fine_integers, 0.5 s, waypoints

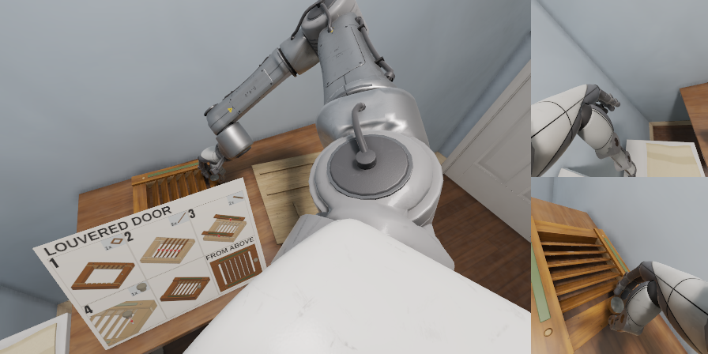R 552 -384 66, 0 0 -100, 100 1 0, 40, tips 14 23 134, 26 79 135, 7 79 135, -11 44 71. L 583 304 578, 0 0 -100, -100 0 0, 104, tips 9 10 133, 25 -112 135, 6 -113 135, -11 -113 131. Base. Head -54 50. Camera 102 -63 690, 38 -52 -77, -81 -59 0
55173,-38371,6640,22116,22286,-72,3991,1400,2266,13398,2602,7855,13532,672,7899,13526,-1060,4378,7136,58304,30445,57810,22198,-22204,-31,10370,876,1000,13306,2488,-11244,13485,649,-11259,13531,-1133,-11325,13128,0,0,0,-9406,8701

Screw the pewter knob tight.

55193,-38431,6664,22180,22245,-35,2626,1551,2932,13397,2603,7025,13534,670,7065,13527,-1061,4377,7146,58266,30422,57839,22205,-22210,-12,10370,876,1000,13306,2488,-11244,13485,649,-11259,13531,-1133,-11325,13128,8,11,0,-9386,8695
